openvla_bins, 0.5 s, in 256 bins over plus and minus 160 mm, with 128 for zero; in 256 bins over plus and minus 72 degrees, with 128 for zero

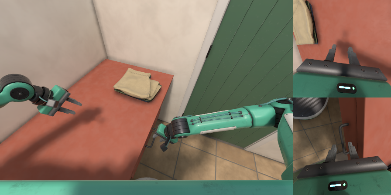R 65 230 670, -39 48 78, -84 -53 -9, 36. L -332 48 548, 35 38 86, -56 82 -13, 37. Base. Head 0 48. Camera 1443, 0 -67 -75

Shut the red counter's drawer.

161 109 88 128 128 128 111 136 125 90 124 122 130 111 128 128 128 128 128
